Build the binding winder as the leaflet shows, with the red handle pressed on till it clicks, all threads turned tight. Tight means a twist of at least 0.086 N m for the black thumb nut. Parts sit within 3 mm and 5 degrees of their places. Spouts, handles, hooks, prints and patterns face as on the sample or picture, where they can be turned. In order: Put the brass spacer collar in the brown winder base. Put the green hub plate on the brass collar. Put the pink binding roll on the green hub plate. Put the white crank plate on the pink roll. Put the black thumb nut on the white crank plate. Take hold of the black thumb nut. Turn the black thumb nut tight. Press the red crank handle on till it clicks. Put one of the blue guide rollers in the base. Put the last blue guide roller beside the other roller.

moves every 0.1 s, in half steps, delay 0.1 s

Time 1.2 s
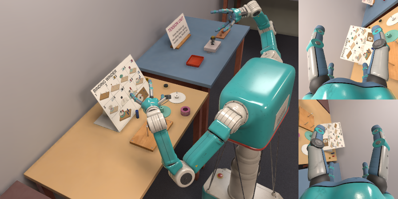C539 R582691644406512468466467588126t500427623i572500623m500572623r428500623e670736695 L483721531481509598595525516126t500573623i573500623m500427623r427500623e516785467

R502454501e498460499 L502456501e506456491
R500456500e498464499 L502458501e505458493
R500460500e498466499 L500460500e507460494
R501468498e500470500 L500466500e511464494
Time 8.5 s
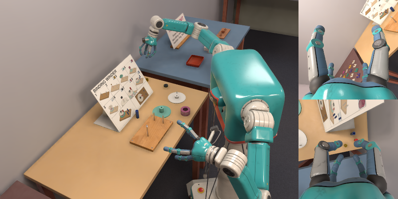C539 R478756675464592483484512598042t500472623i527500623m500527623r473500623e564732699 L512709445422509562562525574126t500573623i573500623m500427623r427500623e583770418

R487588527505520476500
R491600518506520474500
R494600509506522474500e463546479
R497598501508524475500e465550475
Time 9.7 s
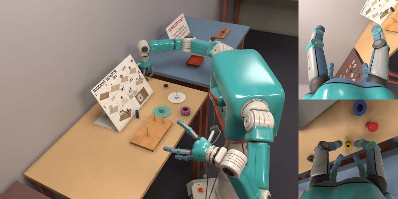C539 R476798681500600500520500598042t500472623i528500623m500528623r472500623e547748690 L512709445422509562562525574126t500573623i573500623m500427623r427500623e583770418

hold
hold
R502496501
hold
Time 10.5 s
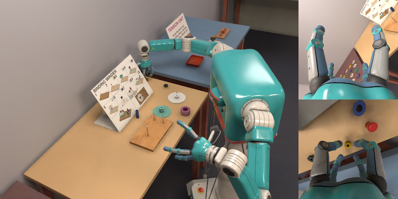C539 R476798681500600500519500598042t500472623i528500623m500528623r472500623e547748690 L512709445422509562562525574126t500573623i573500623m500427623r427500623e583770418

R504516500
R504526500t500505500i495500500m500495500r505500500
R504528501t500505500i495500500m500495500r505500500
R504524501t500505500i495500500m500495500r505500500
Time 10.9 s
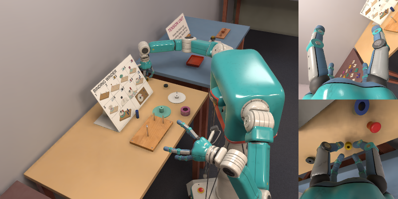C539 R476801681500600500519500598033t500477623i523500623m500523623r477500623e548749689 L512709445422509562562525574126t500573623i573500623m500427623r427500623e583770418

R502520501501500498500t500505500i495500500m500495500r505500500
R500514500t500505500i495500500m500495500r505500500
Rt500505500i495500500m500495500r505500500
Rt500505500i495500500m500495500r505500500
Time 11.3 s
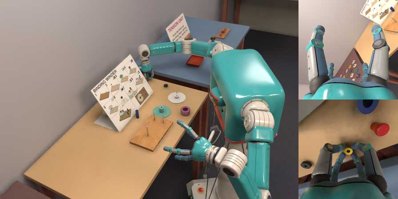C539 R476806681501600500519500598021t500483623i518500623m500518623r482500623e548751689 L512709445422509562562525574126t500573623i573500623m500427623r427500623e583770418

Ri495500500m500495500r505500500
Rt500501499i498500499m500498499r502500499
R502498501t500505497i493500496m500493496r507500496
Rt500509495i489500493m500488493r512500493
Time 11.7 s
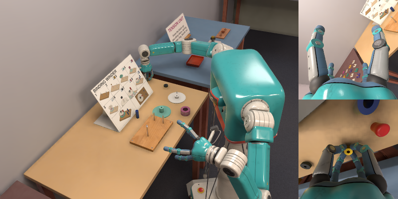C539 R476806681501600500519500598017t500485624i515500624m500516624r485500624e548751689 L512709445422509562562525574126t500573623i573500623m500427623r427500623e583770418

Rt500510495i486500493m500486493r514500493
hold
Ri487500494
hold
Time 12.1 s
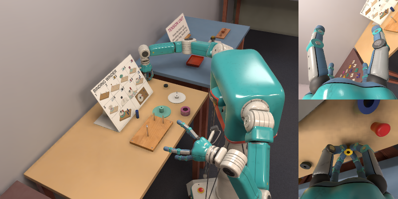C539 R476806681501600500519500598015t500487623i514500623m500515623r486500623e548751689 L512709445422509562562525574126t500573623i573500623m500427623r427500623e583770418

R503484499
R504460500
R522438498
R553426495
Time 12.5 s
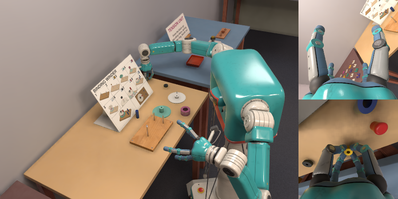C539 R477803681501600500519500598015t500487623i514500623m500515623r486500623e548750689 L512709445422509562562525574126t500573623i573500623m500427623r427500623e583770418

R571426479
R567432451
R548448422e520488510
R527466399e489504496
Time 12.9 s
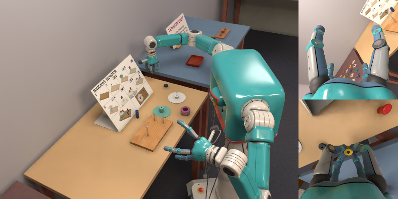C539 R489788676500600500519500598015t500487623i514500623m500515623r486500623e558741696 L512709445422509562562526574126t500573623i573500623m500427623r427500623e583770418

R510484390498500499500e467500487
R498492385e448506475
R491496387e438506467
R489498386e430500459
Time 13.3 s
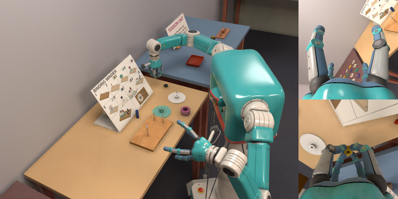C539 R492783653500600500519500598015t500487623i514500623m500515623r486500623e551741693 L512709445422509562562525574126t500573623i573500623m500427623r427500623e583770418

R487496387e430500455
R488494385e428498448
R487494387e428498439
R485492386e428492432
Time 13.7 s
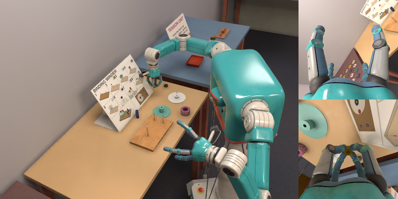C539 R490783629501600500519500598015t500487623i514500623m500515623r486500623e536741683 L512709445422509562562525574126t500573623i573500623m500427623r427500623e583770418

R485492386e432488428
R485490386
R485490386e442492414
R485490386e447482412
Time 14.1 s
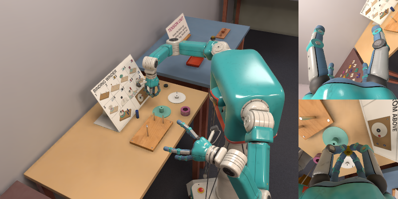C539 R487782604501600500519500598015t500487623i514500623m500515623r486500623e521740667 L512709445422509562562525574126t500573623i573500623m500427623r427500623e583770418

R484490388e453480408
R484490388e460492400
R484490388
R482488387
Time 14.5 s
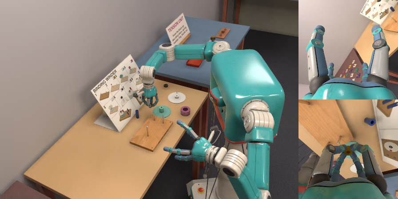C539 R483781580501600500519500598015t500487623i514500623m500515623r486500623e511737646 L512709445422509562562525574126t500573623i573500623m500427623r427500623e583770418

R484488388
R485488391
R488490407
R491492432
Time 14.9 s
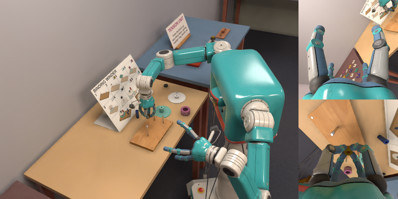C539 R480779556501600500519500598015t500487623i514500623m500515623r486500623e507734622 L512709445422509562562525574126t500573623i573500623m500427623r427500623e583770418

R495494459
hold
hold
R502498501
